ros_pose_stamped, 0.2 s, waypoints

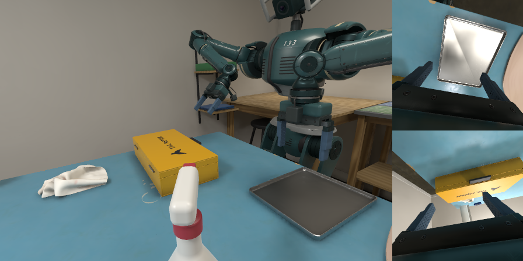R 411 -119 170, 71 5 -70, -6 100 0, 110. L 350 325 126, 0 1 -100, -5 100 1, 110. Base. Camera 792 668 338, -38 -88 -29, -91 41 -6
right_pose: {position: {x: 0.4108, y: -0.1186, z: 0.1700}, orientation: {x: -0.028, y: 0.921, z: 0.014, w: 0.388}}
right_gripper: {position: 0.1099}
left_pose: {position: {x: 0.3498, y: 0.3250, z: 0.1263}, orientation: {x: -0.026, y: 1.000, z: 0.007, w: 0.002}}
left_gripper: {position: 0.1100}
base: {forward: 0.0000, left: 0.0000, turn_left: 0.000}

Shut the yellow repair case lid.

finished: true
